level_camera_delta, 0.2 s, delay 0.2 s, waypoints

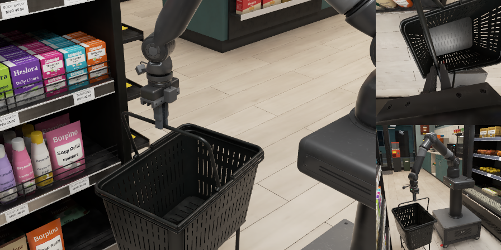R -83 684 1290, -1 100 0, 60 0 80, 11. Camera 1386, -1 47 88, 100 2 0

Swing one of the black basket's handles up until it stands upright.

R541492555499499500498
